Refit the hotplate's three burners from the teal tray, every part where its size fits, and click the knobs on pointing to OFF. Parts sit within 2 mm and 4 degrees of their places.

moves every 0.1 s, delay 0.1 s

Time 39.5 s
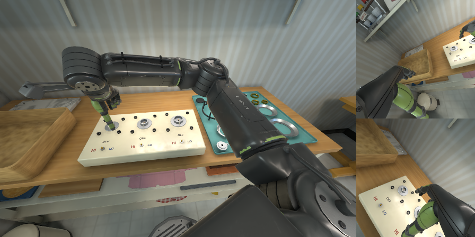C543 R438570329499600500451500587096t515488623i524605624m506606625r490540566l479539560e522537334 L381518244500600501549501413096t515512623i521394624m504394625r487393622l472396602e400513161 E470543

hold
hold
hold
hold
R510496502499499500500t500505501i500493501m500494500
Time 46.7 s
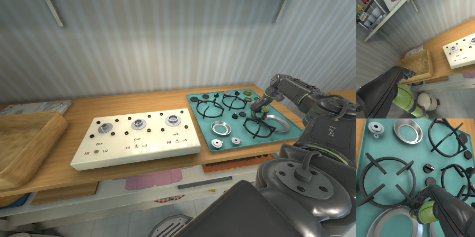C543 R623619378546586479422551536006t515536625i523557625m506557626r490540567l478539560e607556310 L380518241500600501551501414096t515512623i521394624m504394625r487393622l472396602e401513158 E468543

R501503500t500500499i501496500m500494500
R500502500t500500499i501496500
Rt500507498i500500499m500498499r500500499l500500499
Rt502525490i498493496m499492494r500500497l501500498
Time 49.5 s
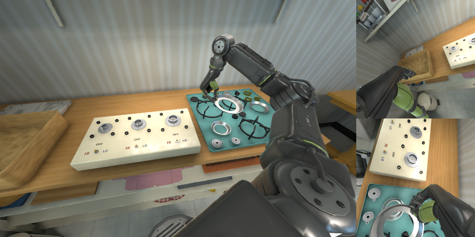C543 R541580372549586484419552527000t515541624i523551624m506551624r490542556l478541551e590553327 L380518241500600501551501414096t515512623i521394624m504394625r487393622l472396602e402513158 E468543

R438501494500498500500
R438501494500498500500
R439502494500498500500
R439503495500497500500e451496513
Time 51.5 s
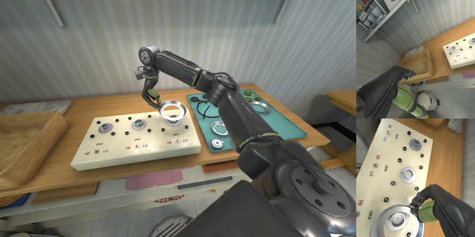C543 R478587367551585487417552521000t515541623i523551624m506551624r490543556l478542551e540553341 L380518241500600501551501414096t515512623i521394624m504394625r487393622l472396602e402513158 E468543

hold
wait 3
R503506499498500501500
R504513499496500501500
R504518500
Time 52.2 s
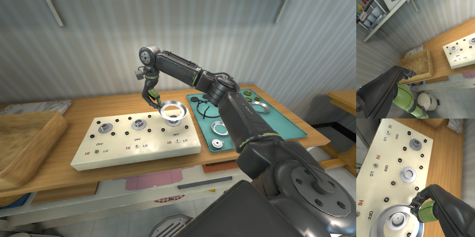C543 R478588367550585486417552520000t515541623i523551624m506551624r490543556l478542551e540554341 L380518241500600501551501414096t515512623i521394624m504394625r487393622l472396602e402513158 E468543

R502518500
R501516499
R501514499
R501510500
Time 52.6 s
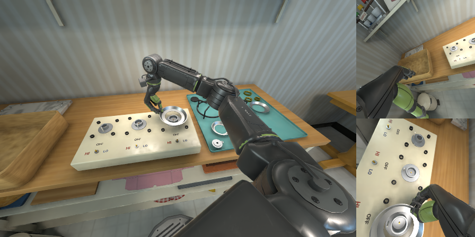C543 R479596367550585484417553519000t515541623i523551624m506551624r490543556l478542551e541558341 L380518241500600501551501414096t515512623i521394624m504394625r487393622l472396602e402513158 E468543

R501508500
R501508500
R500508499
R500507499
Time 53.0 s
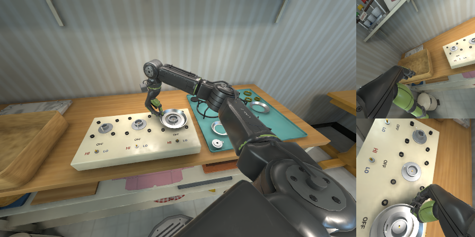C543 R479601367550585484417552519000t515541623i523551624m506551624r490543556l478542551e542561341 L380518241500600501551501414096t515512623i521394624m504394625r487393622l472396602e402513158 E468543

R500506500
R501504500
R501502500
R501502500500500501500
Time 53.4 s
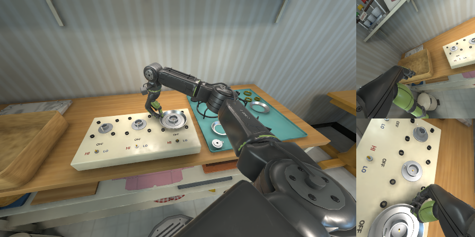C543 R478604367550585484417553519000t515541623i523551624m506551624r490543556l478542551e541562341 L380518241500600501551501414096t515512623i521394624m504394625r487393622l472396602e402513158 E468543

hold
hold
hold
Rt503533482i496484492m499486492
R501498499t501512496i499494498m500495498
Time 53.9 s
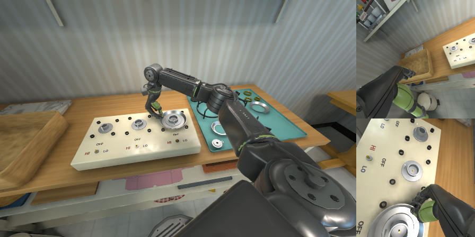C543 R478604367550585484417552519000t515541623i523551624m506551624r490543556l478542551e541562341 L380518241500600501551501414096t515512623i521394624m504394625r487393622l472396602e402513158 E468543

R502497499t500499500i500501500m500501500
R502496500t500497500i500503500m500503500
R501496500t500496500i500505500m500505500
R501495499t500492500i501510500m500511500r500498504l501498502
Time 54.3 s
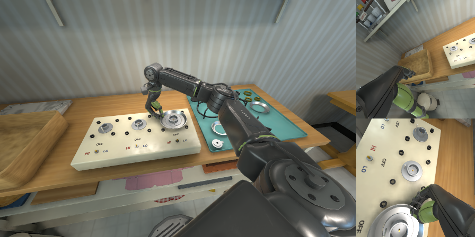C543 R478604367550585484417552519001t515538624i524554624m506553625r490543556l478542551e542562341 L380518241500600501551501414096t515512623i521394624m504394625r487393622l472396602e402513158 E468543

R502488499i499509500m500509500r500499504l500499503
R505482500500502500500i499505500r500498507l501498506
R519480502500512500500i499501501
R536482503500522500500i500500501m500500501r500500504l500500502e536491500
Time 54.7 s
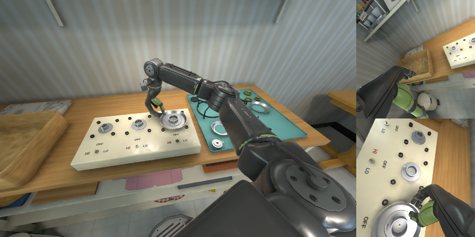C543 R480598367549585483417552521017t515531624i523563624m506563625r490541561l478540556e542560341 L380518241500600501551501414096t515512623i521394624m504394625r487393622l472396602e402513158 E468543

R548486505500528500500r500500502l500500502
R551489505500531500500r500500502
R551492504500531499500r500500502l501499503
R552494504500531499500r500500502l500500501
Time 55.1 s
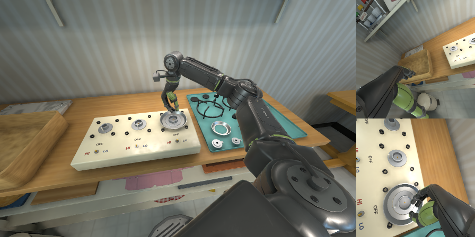C543 R496593368539586466431552550017t515531624i523563625m506563626r490541564l478540558e560558340 L380518241500600501551501414096t515512623i521394624m504394625r487393622l472396602e402513158 E468543

R551497504501530499500l500500501
R551497503501530499500
R552498503500531499500
R551501503500531499500
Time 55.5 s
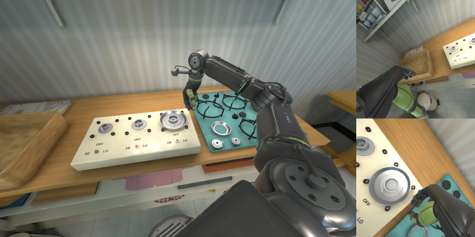C543 R521592369518586451466552579017t515530624i523563625m506563626r490541566l478539559e579558333 L380518241500600501551501414096t515512623i521394624m504394625r487393622l472396602e402513158 E468543

R551503503500531499500
R550506502500530499500
R550510502500530499500
R550514502500530499500
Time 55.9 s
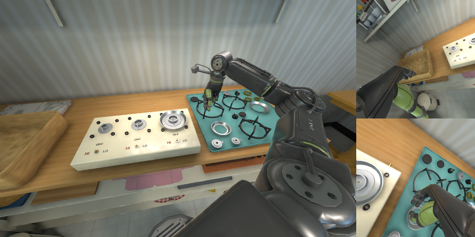C543 R542594370494585448506552585017t515530624i523563625m506563626r490541566l478539560e595557323 L380518241500600501551501414096t515512623i521394624m504394625r487393622l472396602e401513158 E468543

R548518502500530499500
R545522501500529499500
R538523501500525499500
R530522501500520499500
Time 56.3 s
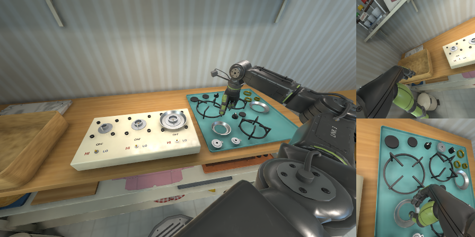C543 R562603371473585455542552574017t515530624i523563625m506563626r490541566l478539560e606556312 L380518241500600501551501414096t515512623i521394624m504394625r487393622l472396602e401513158 E468543

R518517500500513500500
R509513500500506500500
R502506500500502499500
hold
